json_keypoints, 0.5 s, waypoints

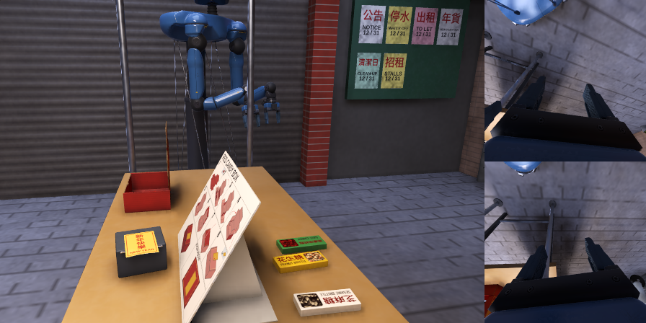R 392 -82 161, 29 -18 -94, 54 84 0, 74. L 423 128 160, 17 -12 -98, 57 82 0, 74. Base. Camera 1504 -1922 502, -52 81 -26, 84 54 1
{"right": {"points": [357.4, -59.9, 273.4, 366.9, -121.7, 160.7, 417.8, -42.4, 160.8]}, "left": {"points": [402.3, 142.1, 277.2, 449.8, 166.3, 159.8, 395.8, 89.2, 159.9]}, "base": [0.0, 0.0, 0.000]}

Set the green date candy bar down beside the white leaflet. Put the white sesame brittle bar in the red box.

{"right": {"points": [356.9, -59.9, 273.6, 366.5, -121.6, 160.9, 417.3, -42.4, 161.1]}, "left": {"points": [401.7, 142.0, 277.4, 449.3, 166.2, 160.1, 395.3, 89.1, 160.1]}, "base": [94.2, 64.1, -0.056]}
